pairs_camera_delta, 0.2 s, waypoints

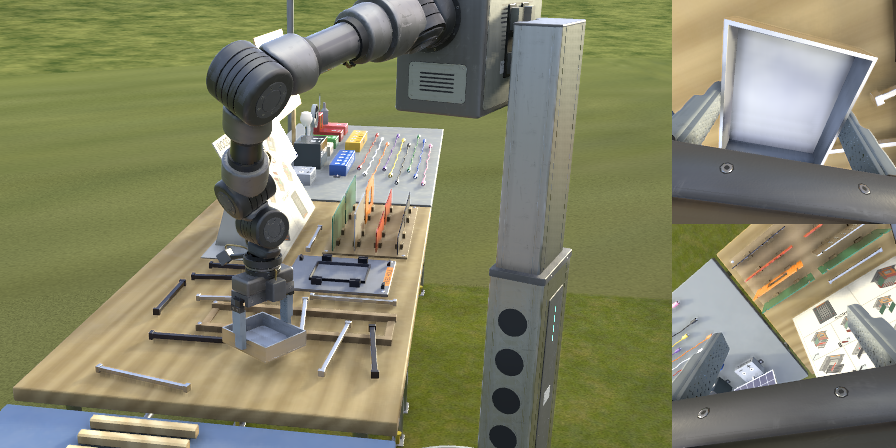R 135 -500 2193, -1 95 31, -50 26 -83, 110. L -133 200 1487, -1 95 30, 69 -21 69, 99. Base. Camera 708, 1 -95 -31

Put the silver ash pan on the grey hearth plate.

R: position x=+0 y=+0 z=+0 rotation rx=-0.1 ry=+0.0 rz=+0.0 | L: position x=+20 y=-15 z=+48 rotation rx=+0.0 ry=-3.9 rz=-1.3 grip=-4
